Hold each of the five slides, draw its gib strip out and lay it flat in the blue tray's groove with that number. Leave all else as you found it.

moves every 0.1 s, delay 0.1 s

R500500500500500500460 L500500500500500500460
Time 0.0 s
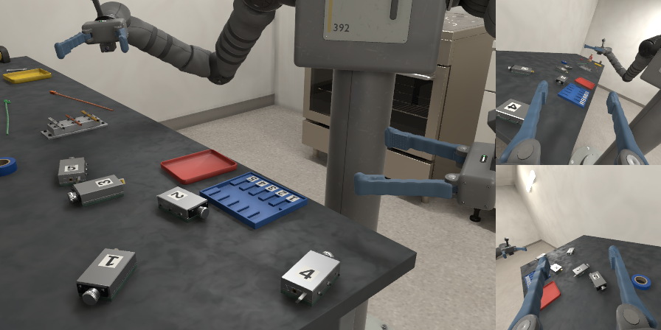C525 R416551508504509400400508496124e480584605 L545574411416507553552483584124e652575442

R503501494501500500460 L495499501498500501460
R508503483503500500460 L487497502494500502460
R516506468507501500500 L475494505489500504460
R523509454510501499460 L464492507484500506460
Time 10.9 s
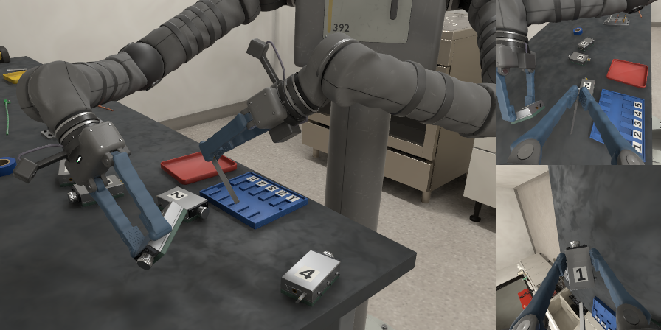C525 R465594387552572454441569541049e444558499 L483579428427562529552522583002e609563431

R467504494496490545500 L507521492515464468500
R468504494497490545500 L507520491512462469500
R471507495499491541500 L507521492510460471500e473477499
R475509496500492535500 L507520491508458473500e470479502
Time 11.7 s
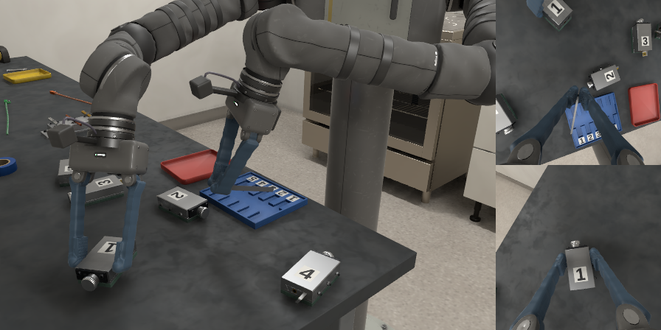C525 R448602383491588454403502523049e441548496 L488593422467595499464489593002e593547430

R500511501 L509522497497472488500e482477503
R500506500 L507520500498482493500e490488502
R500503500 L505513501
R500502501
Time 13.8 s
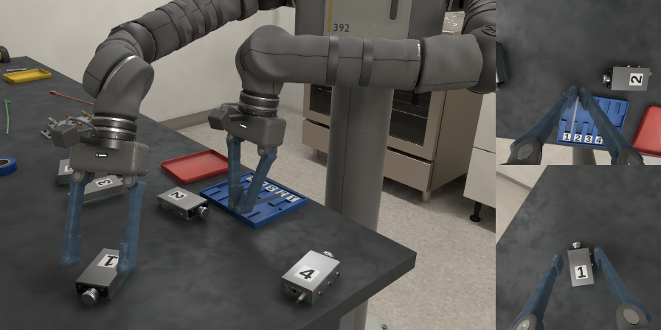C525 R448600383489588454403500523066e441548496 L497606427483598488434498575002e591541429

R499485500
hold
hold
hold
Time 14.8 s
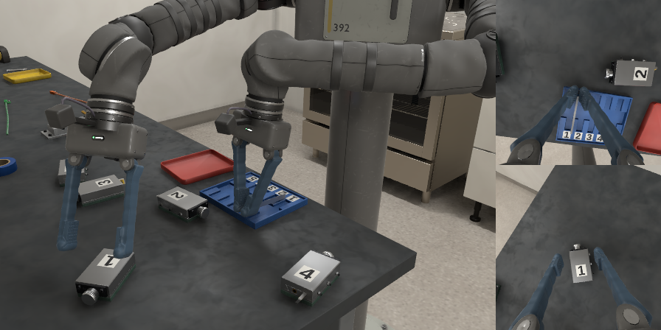C525 R448595383489588454403500523066e440545495 L499607429483598488434497575002e593543429

hold
hold
R501500502501499500500 L500498500
R504498511504495503500 L500491500
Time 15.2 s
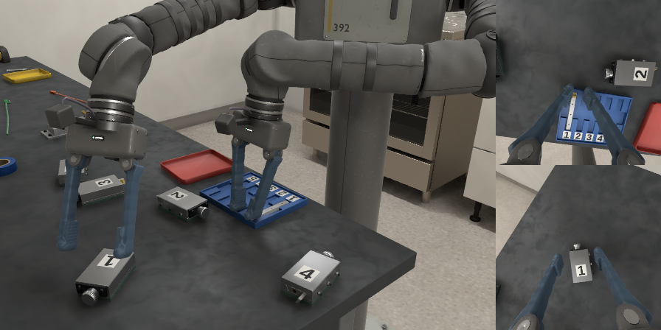C525 R448595383489588454403500523066e440545495 L499607429483598488434497575022e593543428

R509497524509489506500 L500481498
R517495540515481510500 L500470491501501501500
R522494553521474512500e489476506 L501464481503501503500
R526495562525469512500 L502464466505501506500
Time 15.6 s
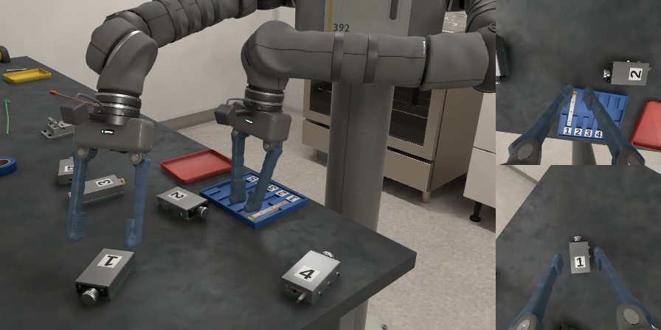C525 R450594390489591460401493512066e438541497 L498602428483598488434497575022e593540428

R527496566527466511500 L503468454507502508500
R527499567528465508500 L503473446508502510500
R527502567528465506500 L503477441508502511500
R527505567528465504500 L503481440508502512500e512502497
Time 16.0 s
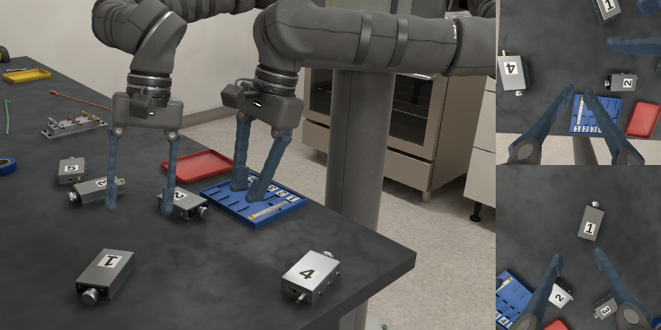C525 R459592411486597482406481472066e435532499 L499591415475597496436487576022e598535425

R527507564527466502500 L503484441508502512500e506502499
R523506555524471500500 L503488450506502510500
R517505542519478499500 L503491461504502508500
R510503526512487499500 L501495477502501505500
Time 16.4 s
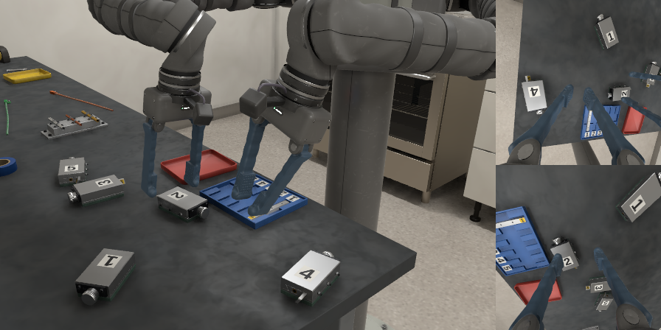C525 R468594432485599505425492434066e434526499 L500585395463593506441471575022e601535424

hold
R502501504
hold
hold
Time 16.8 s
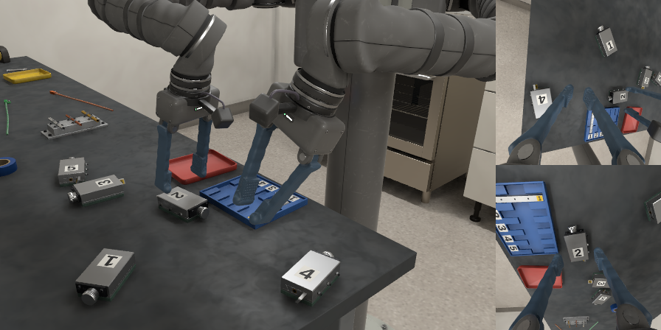C525 R470595438484598513433499426066e434524499 L500584390459591508443467575022e600535424

R501507500
R501514501500499500500 L500500500
R501523501
R500527501
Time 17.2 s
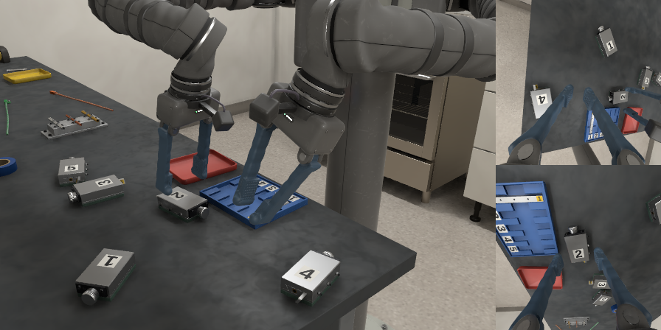C525 R471597438484598514433500426066e434525498 L500584390459591508443467575022e600535424

R500524501500499500500
R500518500
R500509500
hold
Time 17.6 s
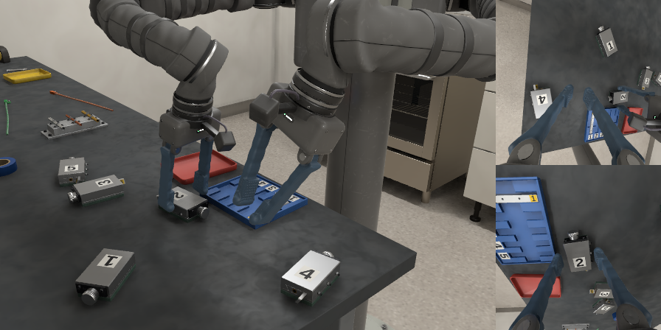C525 R471605439484598514434500425066e435529498 L500584389459591508443467575022e600535424

R500501500
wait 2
R500500500500500500460
R500500500500500500460
R500500500500500500460
hold
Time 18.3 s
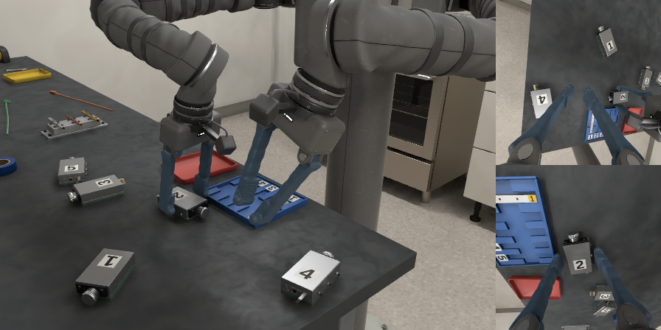C525 R471606439484598514434500425066e435530498 L500584389459591508443467575022e600535424

hold
R500500500500500500460
R500500500500500500490
R500500500500500500490
R500495500500500500490 L504501503
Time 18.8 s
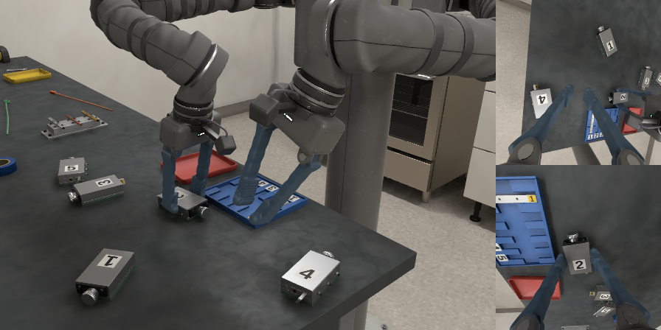C525 R471606439484598513434500425049e435530498 L500584389459591508443467575022e600535424

R501487500 L510502507
R507477497499495499500 L519505514
R518468492497487498500 L526508519
R533465485495476498500e507486488 L526510520
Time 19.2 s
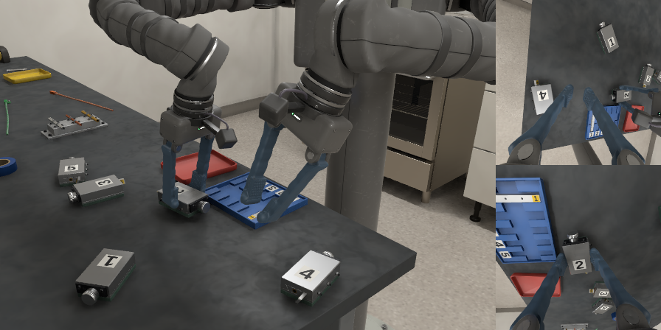C525 R472602438484598513436500423049e435528498 L504585392459591508443468575022e604536423

R547470478493465498500e513488480 L520508515
R558476473492457499500 L512505509
R563482471491453500500
R565486471490451502500
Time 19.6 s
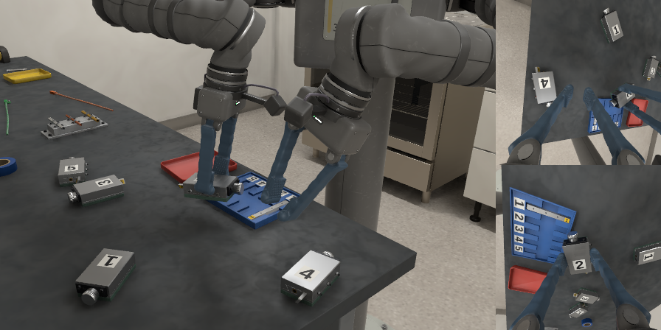C525 R487593431484599498472494404049e438524493 L511587397459591508443468575022e614540422

R565488471490451504500
R565491471490452507500
R565494471490453509500
R559496473490457510500
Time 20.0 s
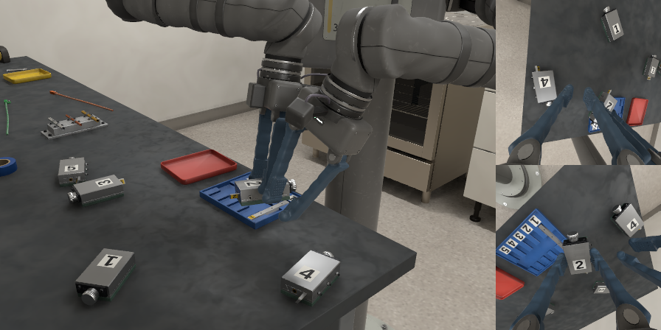C525 R509590421485596478528483406049e447521482 L511587397459591508443467575022e615541422

R548498479492465509500e529496477
R532497485494477507500e520498485
R517498493497488504500e511500492
Re504499497
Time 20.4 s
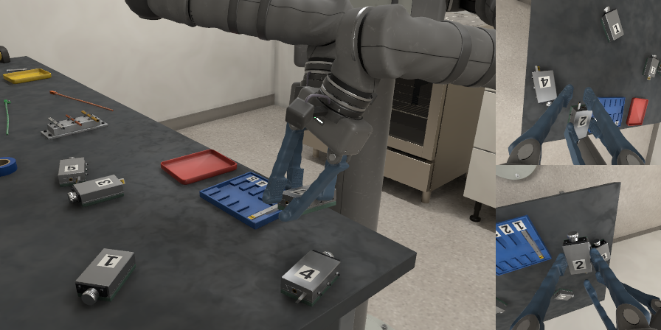C525 R524590414486593465563481425049e458518473 L511587397459591508443467575022e614541422

hold
hold
L504503505
L508506509
L512508512501501500500
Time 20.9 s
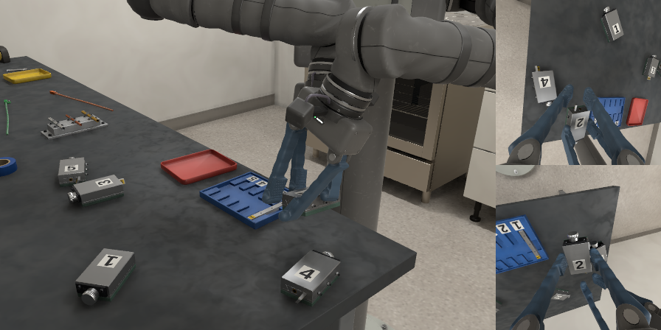C525 R525590414487592464565481427049e459519472 L511587397459591508443467575022e615541422

L512508512
L508506509
hold
hold
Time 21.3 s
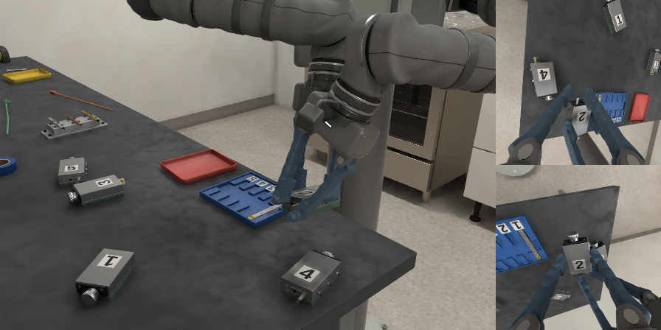C525 R525590414487592464565481427049e459519472 L515590401459591509443467575022e620543422

hold
L500500500500500500478
hold
L500500500
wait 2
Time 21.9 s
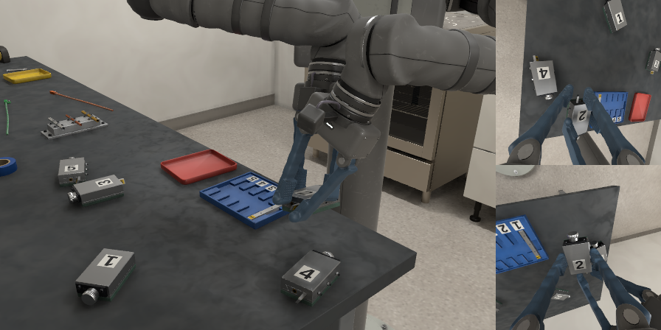C525 R525590414487592464565481427049e459519472 L515590402459591509443467575022e620543422

hold
hold
L497499498
L493499494
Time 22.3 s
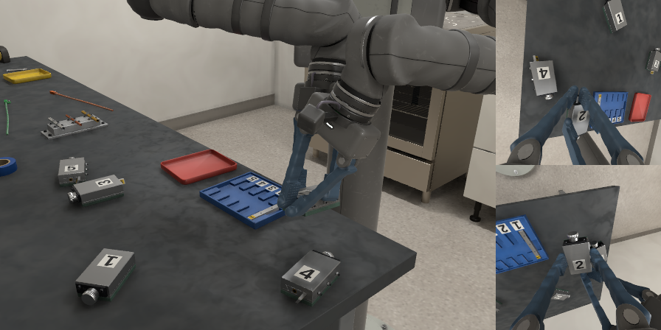C525 R525590414487592464565481427049e459519472 L515590402459591509443467575002e620544422

L486497489
L481496484
L476495480
L473495478
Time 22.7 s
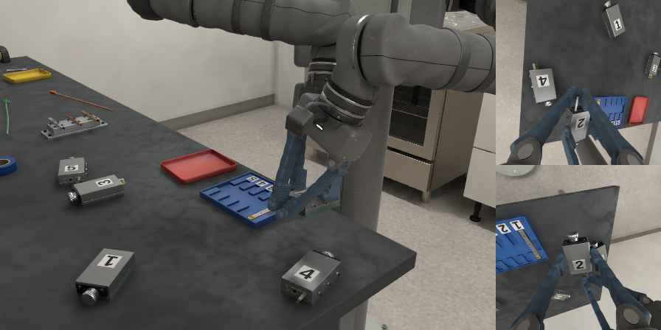C525 R525590414487592464565481427049e459519472 L510589398459591509443466575002e615542422

L472495477
L472495477
R499498501500501499500 L472494477
R495497503500504498500 L474492478
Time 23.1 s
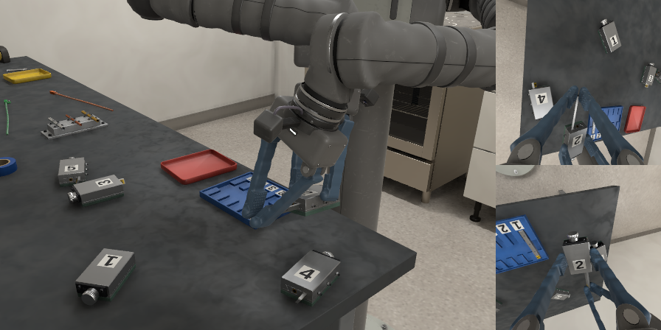C525 R525590414486592464565481427049e459519472 L501588390459591510444466575002e602537424

R482497508502513495500 L480490482
R467497515505523493500 L486489488
R450498523508535490500 L493492494
R440499528510544489500
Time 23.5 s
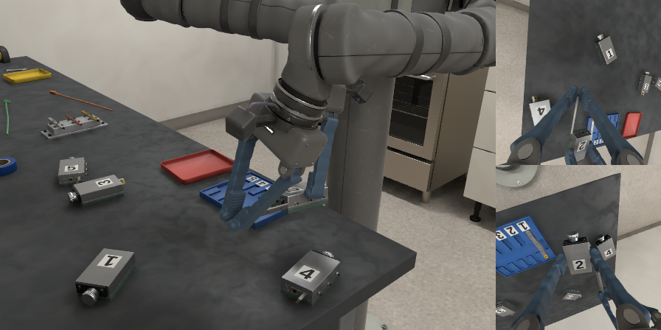C525 R518590417486594469551480416049e455519475 L494585384459591509443466575002e589531428

R433501531510549490500 L499499499
R432504532511551493500
R431507532511552496500
R432510532511552498500
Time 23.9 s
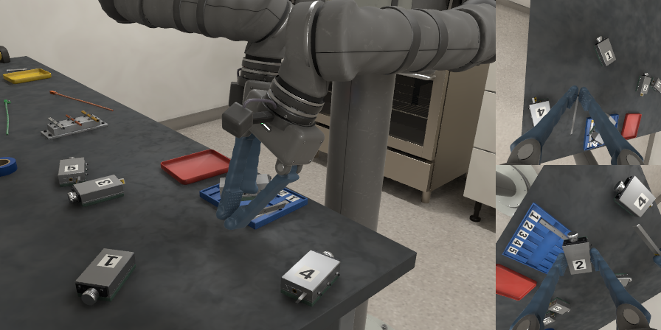C525 R496591427486598489496489401049e443522487 L494584384459591509443467575002e587530428

R436515529510549501500e480512528
R443520526508543503500
R460526519506531503500
R476529512504519503500
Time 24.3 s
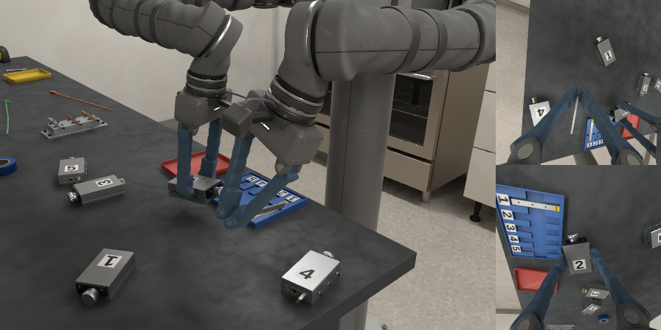C525 R475597436485599508444499417049e435526497 L494584384459591509443467575002e587530428

R490525506
R496516502501503501500
R499507500
R500501500
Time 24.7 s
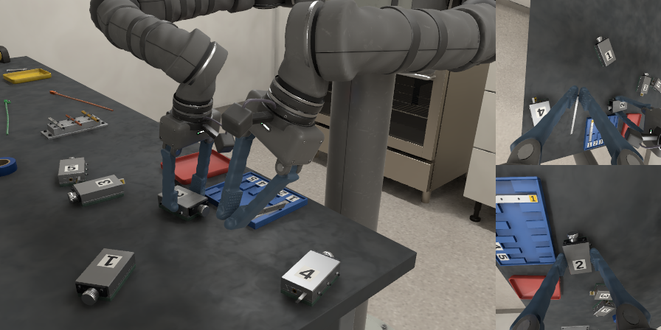C525 R471606439485598513434500425049e434530499 L494584384459591509443467575002e587530428

hold
hold
R501501500500500500517
hold
hold
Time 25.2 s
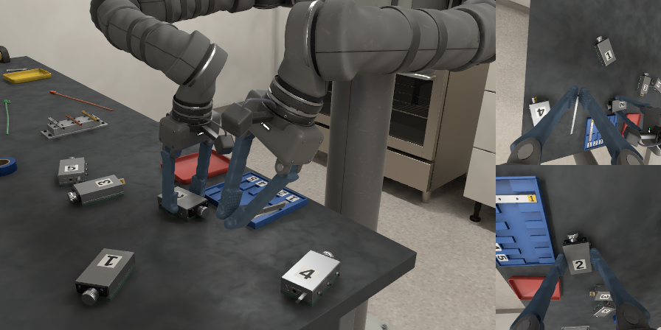C525 R471606439485598513434500425049e435531499 L494584384459591509443467575002e587530428

hold
hold
hold
R499496500 L499501505499500499500
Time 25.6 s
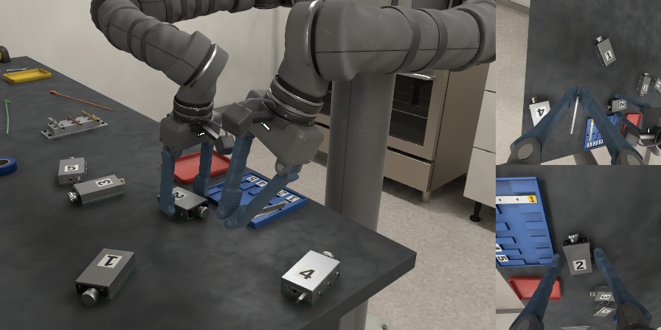C525 R471606439485598513434500425066e435531499 L494584384459591509443467575002e587530428

R499487500 L498502515498499497500
R495479502499505500500 L495505529496499495500
R489473504498514499500 L492509543495499492500e508511498
R478475508496526499500 L490513553494499491500
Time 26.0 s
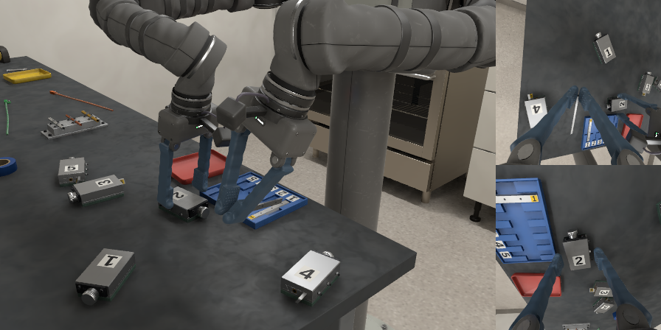C525 R470602439485598513432499426066e434529499 L493585389462592505441471576002e589531428

R468481510495538498500 L489516558494498489500
R461488513495547498500 L489517558493498489500
R458492514496552497500 L489520558493498489500
R457495514498553497500 L490523555493498490500
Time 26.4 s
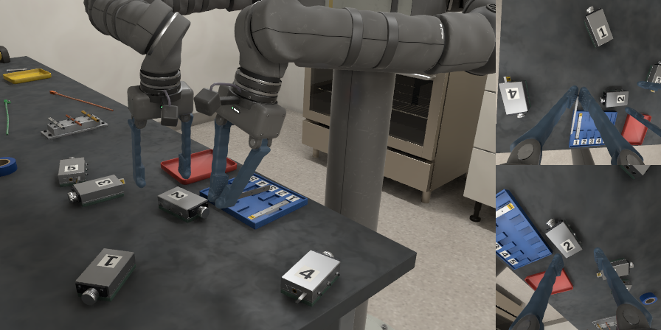C525 R460595442493599512407498462066e429528508 L489590408473596497437485576002e589534428

R457496514499553497500 L493526550494498491500
R457498514501553498500 L496526540496499493500
R456500515502553498500 L500523528498500495500
R457501514503552498500 L502517515499500497500
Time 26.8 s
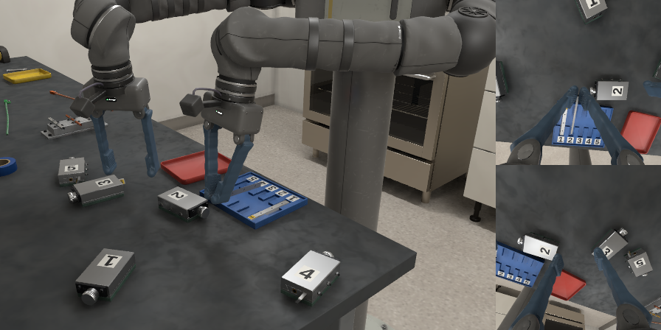C525 R445594447504599512403501524066e425530519 L487599424482598490435496576002e582535432

R457502514504552498500
R461503513505547498500
R468503511505538498500
R479502507504526498500 L500500500
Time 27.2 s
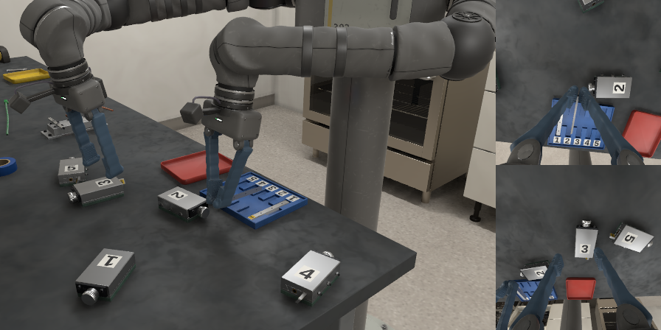C525 R431595452515598512433501574066e423531527 L487602427484598489435498576002e581537433

R489501504
hold
R499500500500501501500
hold
